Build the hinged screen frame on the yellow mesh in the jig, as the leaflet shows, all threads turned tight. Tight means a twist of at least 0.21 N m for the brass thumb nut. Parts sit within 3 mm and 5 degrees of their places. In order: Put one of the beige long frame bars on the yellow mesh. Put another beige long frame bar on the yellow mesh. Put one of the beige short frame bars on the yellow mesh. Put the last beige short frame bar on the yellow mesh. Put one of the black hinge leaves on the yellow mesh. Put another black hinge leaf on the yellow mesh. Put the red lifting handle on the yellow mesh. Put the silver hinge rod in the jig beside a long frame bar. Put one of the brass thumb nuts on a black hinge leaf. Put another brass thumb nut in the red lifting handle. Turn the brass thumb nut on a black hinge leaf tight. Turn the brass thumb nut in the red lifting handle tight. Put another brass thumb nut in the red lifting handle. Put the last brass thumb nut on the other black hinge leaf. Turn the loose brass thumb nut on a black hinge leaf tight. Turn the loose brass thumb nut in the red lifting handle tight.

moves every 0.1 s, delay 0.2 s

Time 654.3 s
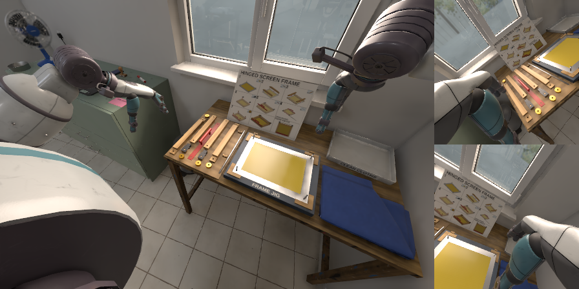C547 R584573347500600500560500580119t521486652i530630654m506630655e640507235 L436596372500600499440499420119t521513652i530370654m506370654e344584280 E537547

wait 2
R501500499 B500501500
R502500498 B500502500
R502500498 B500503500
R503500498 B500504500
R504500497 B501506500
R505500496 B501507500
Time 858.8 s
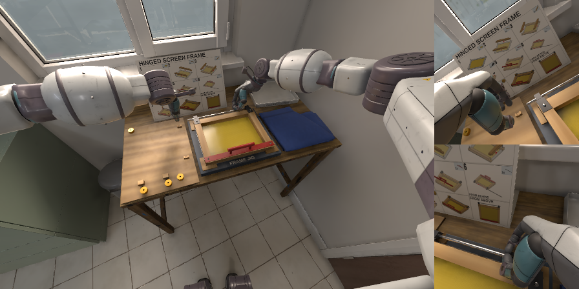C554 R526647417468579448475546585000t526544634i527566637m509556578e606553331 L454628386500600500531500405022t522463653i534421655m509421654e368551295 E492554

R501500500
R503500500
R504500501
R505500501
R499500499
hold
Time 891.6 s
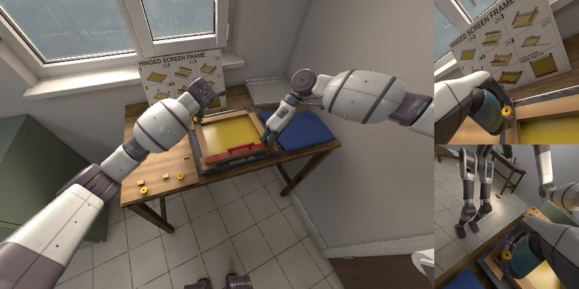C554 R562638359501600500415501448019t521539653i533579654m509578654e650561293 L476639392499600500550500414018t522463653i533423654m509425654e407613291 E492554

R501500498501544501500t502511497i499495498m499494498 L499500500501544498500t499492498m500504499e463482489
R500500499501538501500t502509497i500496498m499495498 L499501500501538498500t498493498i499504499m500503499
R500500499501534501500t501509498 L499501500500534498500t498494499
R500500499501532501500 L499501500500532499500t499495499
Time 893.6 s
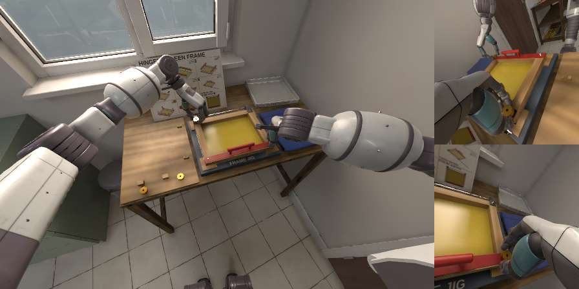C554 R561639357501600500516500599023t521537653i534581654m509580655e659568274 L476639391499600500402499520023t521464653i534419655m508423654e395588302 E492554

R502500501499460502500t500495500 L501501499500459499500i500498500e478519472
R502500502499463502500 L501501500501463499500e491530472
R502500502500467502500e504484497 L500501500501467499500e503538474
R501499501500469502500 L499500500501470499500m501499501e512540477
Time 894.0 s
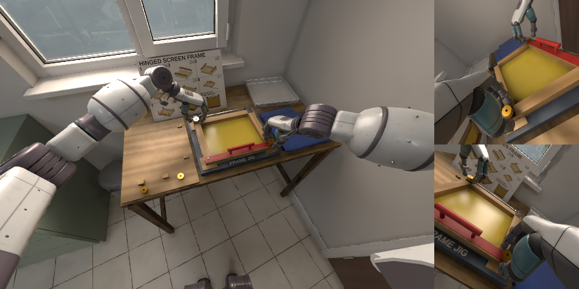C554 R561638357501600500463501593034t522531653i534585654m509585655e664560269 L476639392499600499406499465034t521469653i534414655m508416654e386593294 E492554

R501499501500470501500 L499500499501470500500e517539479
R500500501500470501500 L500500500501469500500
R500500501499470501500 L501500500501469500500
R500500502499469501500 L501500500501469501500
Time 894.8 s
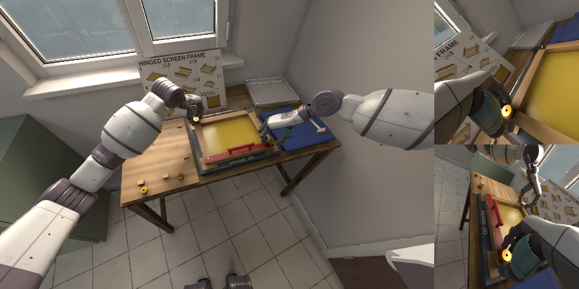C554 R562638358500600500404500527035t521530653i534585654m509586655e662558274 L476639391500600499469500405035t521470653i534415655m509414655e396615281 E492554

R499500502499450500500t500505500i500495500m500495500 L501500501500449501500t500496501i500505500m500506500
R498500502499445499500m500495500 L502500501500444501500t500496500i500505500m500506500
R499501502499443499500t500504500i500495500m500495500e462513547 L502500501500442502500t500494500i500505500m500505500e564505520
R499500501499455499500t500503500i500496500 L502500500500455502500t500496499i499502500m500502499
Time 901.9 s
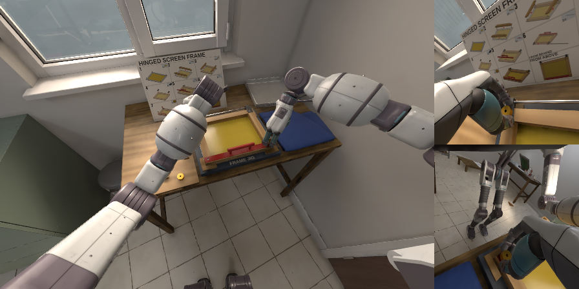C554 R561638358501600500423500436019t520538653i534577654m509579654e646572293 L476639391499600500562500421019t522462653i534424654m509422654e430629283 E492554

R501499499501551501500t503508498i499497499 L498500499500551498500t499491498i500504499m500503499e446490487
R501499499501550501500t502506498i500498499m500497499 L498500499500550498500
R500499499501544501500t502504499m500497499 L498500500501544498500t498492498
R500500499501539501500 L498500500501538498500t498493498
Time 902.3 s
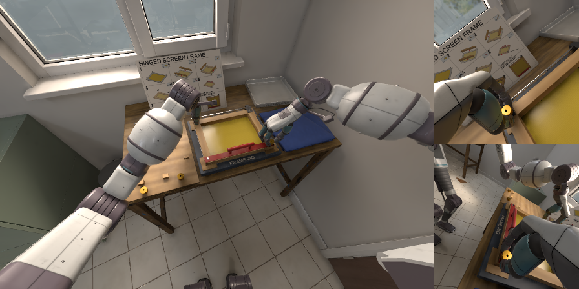C554 R562638358501600499400501494019t521539653i533577655m509580654e656567281 L476639391498600500503500400018t523461653i534423654m509423654e414627280 E492554

R501500500501536501500t501506499m500495499 L498500501500535498500t498494498
R501500500502534501500i499497499m500495498 L498500501499533499500t498495498
R500500499502532501500m500494498 L499500500500532499500t498495499i499503499
R500500499501532500500e504506487 L499500500500532499500
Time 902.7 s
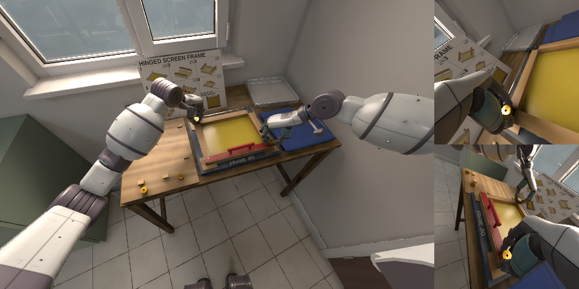C554 R562638358500600499415501553018t522540653i534577654m509580655e664560269 L476639391499600500445500417018t522461653i534423654m509423654e399618281 E492554

R500500499500532500500m500495498 L499500500499532499500t498494499i499504499
R500501500501533500500t501504499 L499500501499533499500
R500500500501534499500 L500500501500534500500
R500500500501539499500 L500500501500538500500t498496498i499503499m500502499
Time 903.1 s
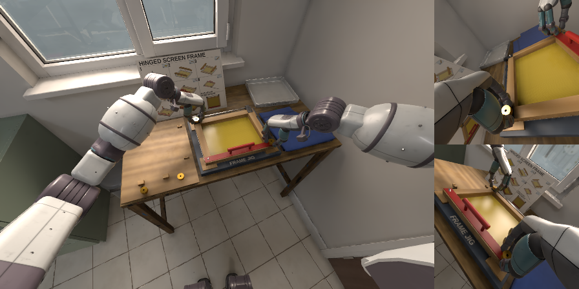C554 R561638357500600499448500585018t522540653i534577654m509580654e664563265 L476639391500600500413500450018t522461653i534423654m509422654e397611286 E492554

R500500500501543499500t500504499 L500500501499543500500t498497499m500502500
R500500500501547499500t500502500i500498500m500498500 L501500501499547500500t500498500i500501500m500501500
R500500500501549499500t499500500i500499500m500501500 L501499501499548500500t501500500i501500500m500501500
R500500500501535499500t500499500i500501500 L501499501499534501500t501500500i500499500m500499500
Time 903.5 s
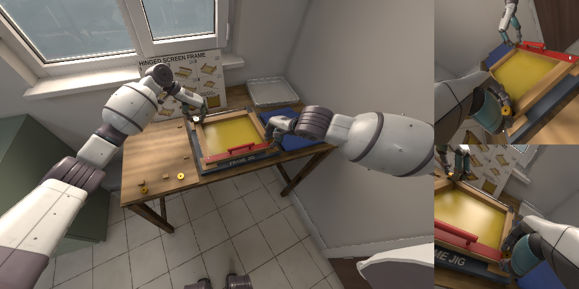C554 R561638357499600499496500600019t522540653i534577654m509580654e661570268 L476639391500600501400500499019t521462653i533423654m509422654e401605294 E492554

R500500500500513498500 L501499501499513501500t500501500i500499500
R500500499500485498500t500499500i500501500m500501500 L500499499499486501500i500499500m500498500
R501499499500462499500t500498500i500502500m500503500 L500500498499463500500t499502500i500498500m500497500
R501499499500453500500t500494500i500506500m500506500 L499500498500453499500t500505500i500493500m500494500
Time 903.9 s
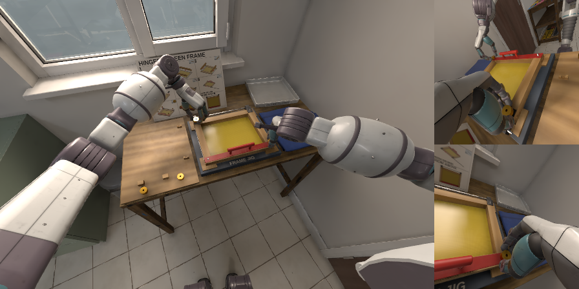C554 R561638357500600500526500597022t522538653i534579655m509582654e655581272 L476639391500600500404500529022t522464653i534421655m509421654e408598303 E492554

R501499499500455501500t500493500i499507500m500504500 L499500498501455499500t500506500i499492500m500494500
R501500500500458502500i499506500 L500500499501458499500i500495500e489531467
R502499501500461502500i500502500 L500501500500462499500i500499500e499531471
R502499502500465502500m500499500e506478499 L500502499500465499500
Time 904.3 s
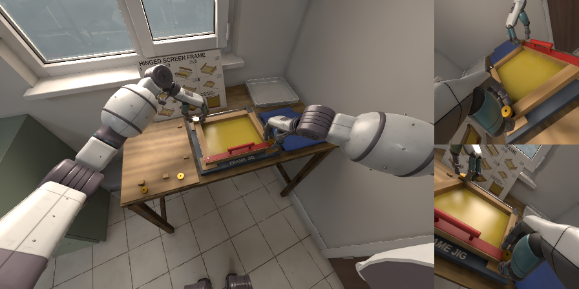C554 R561638357501600500463501593035t522531653i533586655m509586655e663567266 L476639392500600500406500466035t522469653i534414655m509415654e399610290 E492554

R501499502500468502500 L500500500501468500500
R500499502499469501500 L500500499501469500500
R500500501499468501500 L500500499500468500500
R500499502499467501500 L501500500500467500500
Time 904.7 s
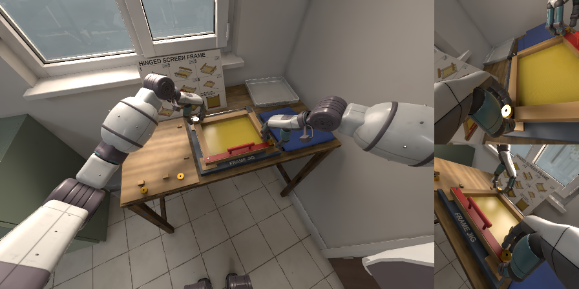C554 R562638357501600500428500570035t522530653i534586655m509586654e665562266 L476639391500600500428500430035t522470653i534414655m509414654e399616283 E492554

R500500501499467501500 L501501500501467500500
R500500501500465501500 L502500500501465501500
R499500501500461501500e484514525 L501500499500462501500
R499499502499457500500t500502500i500498500m500498500 L502500500500458501500t500498500i500502500m500501500
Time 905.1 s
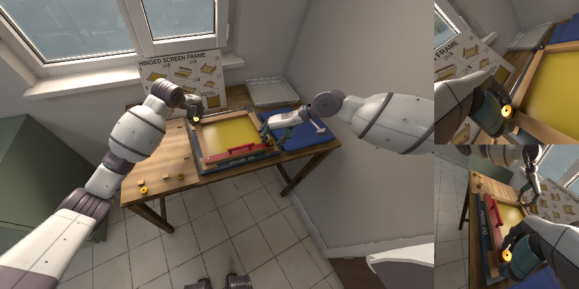C554 R562638358500600500404500529035t522530653i534586655m509585654e662564270 L476639391501600500468500405035t522470653i534414655m509414654e404623278 E492554

R499500502499452500500t500505500i500495500m500495500 L502501500500452501500t500494500i500505500m500504500
R499501502499446500500i500495500 L502501500499446501500i500505500
R499500502499443499500t499504500i500494500m500495500e462516547 L502500500499444501500t500495500i500505500m500504500
R498499501499446499500t499504500i500495500m500496500 L503500500499447502500t500496500i500504500m500504500
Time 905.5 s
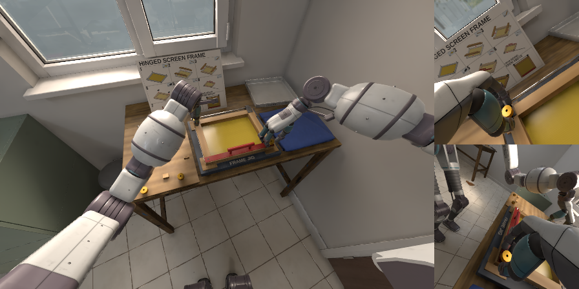C554 R562638358499600501406500466029t522533653i534583655m509582655e655571281 L476639391502600500532500405029t522466653i534418655m509417654e419629278 E492554

R498499501499466499500t500499500i500499500m500499500 L502500500500465503500t499500500i500501500m501500500
R499499500499487498500t501504499i499499499m499498499 Lt501495498i499502499m500501499
Rt501509497i499496498m499497498 Lt501489497i499504499m500503499
Rt501510497m499496498 Lt502485496i499506498m499505498
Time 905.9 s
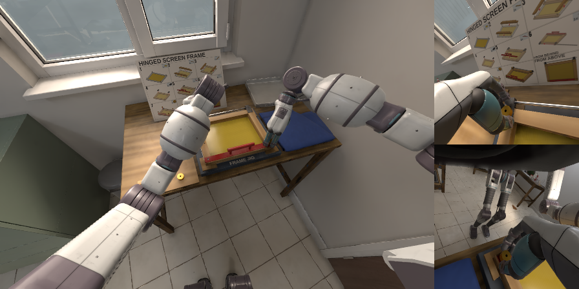C554 R561638358499600501443500418023t521536653i534579655m509579655e642576296 L476639391501600501580500441023t521464654i534422655m509420654e441630283 E492554

Rt501511497i499495499m500495498 Lt501485496i499507498m499505498
R500500500t501514496i499494498m500494497 Lt501488497i499506498m500503499
Rt501515496i499493498m500493497 Lt501487496m500504499
Rt502516496i499492498m500492498 Lt501486496i499506498
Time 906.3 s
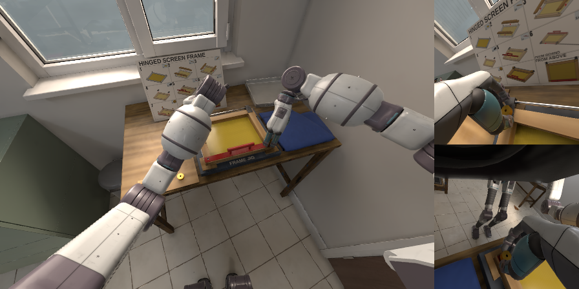C554 R561638358500600500443500418019t521538652i533577654m509578653e641576297 L477639391500600500581501441019t521462653i533423654m509422653e442630284 E492554

R499500500
Lt501487496
Rt501514496i499493498m500494497
Rt501512497i499494499m500495498
Rt501510497i499495499m500496498
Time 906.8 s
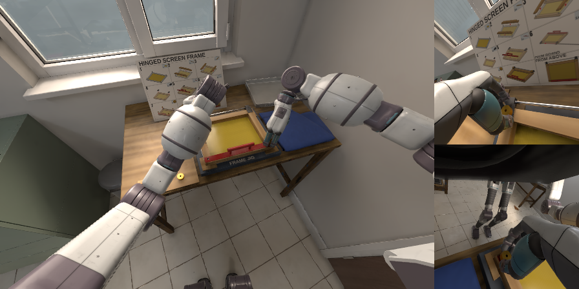C554 R561638358500600500443500418019t522538653i534577654m509577654e641576297 L477639391500600500580501441019t521462652i533422654m509422653e442630284 E492554

Ri499496499
R500501500500510500500t500508498m499497499 L499499500500510499500e485501498
R500501500500530500500i499497499 L499499500500530499500
R500500499500545500500e530490467 L499499499500545500500
R501500499501550500500i499496499 L499499499500550500500
R501501499501551501500 L499500499500551499500t501486496i499508498m500505498
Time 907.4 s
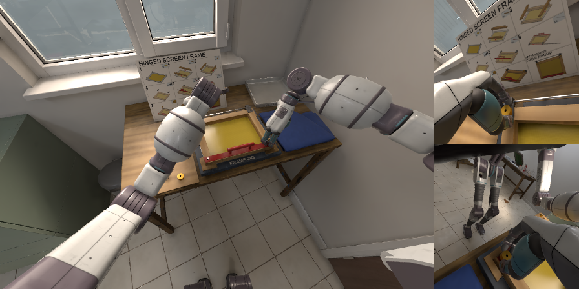C554 R561638358501600500423501436019t521538653i533577654m508578654e644575294 L477639391500600500562500421019t521461652i533422654m509422653e435630283 E492554

R501501500501551501500t502510498i500495499m500495499 L498500499500551498500e447489490
R501501499501548501500 L498500499500547498500
R501501499501542501500 L498500500500542498500
R501501499501538501500t501508498m500496498 L499500500500538498500
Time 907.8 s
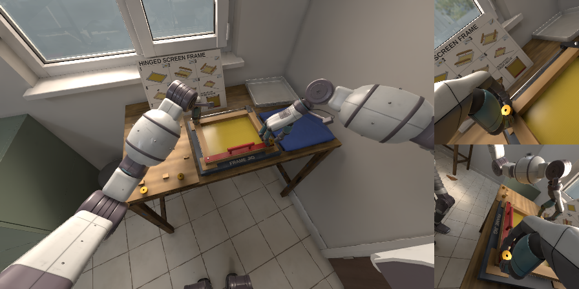C554 R562638358501600499401501511019t521538653i534577655m508578654e659567275 L476639391498600500486500401019t522461652i533422654m509422653e410626278 E492554

R501501499501536501500t501507499i499496499m500496499 L499500500500535499500
R501501499501534500500t501505499m500497499 L499500500500533499500t500487497
R500501499501533500500i499497499e505504485 L499500500500533499500
R500501499501533500500t501504499 L500500500499533499500
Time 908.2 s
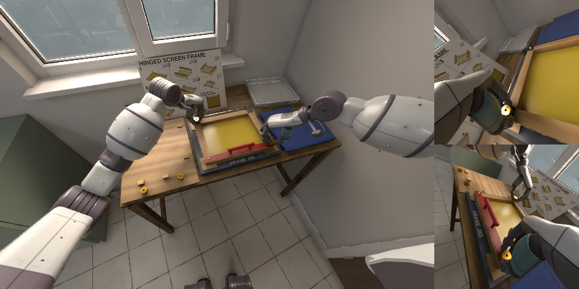C554 R562638358500600499419501559019t521538653i534578655m509578655e664562267 L476639391499600501439500421019t521461652i533422654m509422653e400619280 E492554

R501501499501533500500m500497499e499514492 L500500500499533499500t501488497i499507498
R501501500501534499500t501503499i499497499 L500500500499534499500t501489497m500505498
R500501499501537499500 L500500500499537500500t501490497m500504498
R500501499501542499500t500504499 L500500500500541500500i499506499m500504499
